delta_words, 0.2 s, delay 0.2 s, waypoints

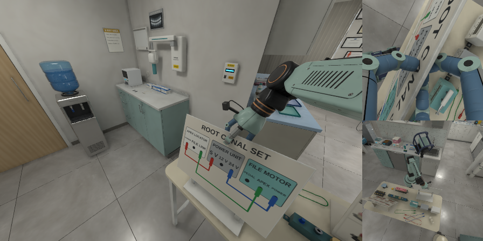R 173 303 340, -41 91 10, 69 23 69, 1, tips 0 -13 132, 5 3 132, -5 3 132. Base. Camera 1521, 0 52 85, 100 0 0

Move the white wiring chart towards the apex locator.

R left 78 up 30 away 10 tipaway 2 cw 10 tipright 2 open 5t500514490i481489482m519489483 B500500500
